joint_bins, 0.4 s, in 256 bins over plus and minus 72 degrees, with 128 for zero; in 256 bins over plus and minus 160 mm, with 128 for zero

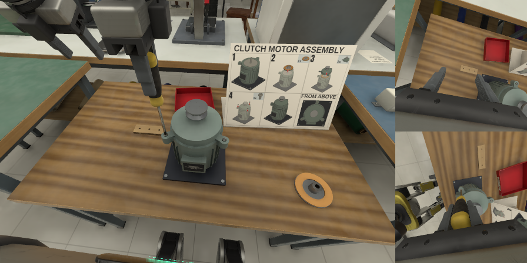R joints 117 -7 -89 78 -63 93 -8, 352 117 327, 0 0 -100, 100 6 0, 29. L joints 109 69 -86 110 -93 90 43, 466 321 319, 41 2 -91, 4 -100 0, 70. Torso joints 362. Base. Head 6 51. Camera 115 8 490, 63 7 -78, 11 -99 0

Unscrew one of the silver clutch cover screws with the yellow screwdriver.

120 127 137 128 119 136 47 1 128 128 128 128 128 128 128 161 128 128 128 128 128 128
